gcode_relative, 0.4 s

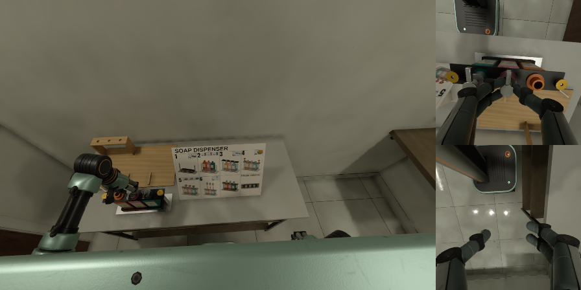R 128 -304 958, 0 0 -100, 100 0 0, 60, tips 0 -39 145, 12 38 146, -12 38 146. L 371 354 1001, 1 0 -100, -4 100 0, 12, tips 0 15 145, 12 -12 146, -12 -16 146. Base. Camera 120 -5 1686, 56 -3 -83, -5 -100 0

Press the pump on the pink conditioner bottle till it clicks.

T1 G91 G1 X0.2 Y0.1 Z0.0 A0.0 B0.0 C0.0 S60.1
T2 G91 G1 X1.6 Y0.7 Z6.3 A0.1 B-0.1 C-0.1 S0.1
T2 M100 (thumb) 0.0 -2.5 -2.0
T2 M100 (index) 0.0 1.6 -1.0
T2 M100 (middle) 0.0 1.6 -1.0
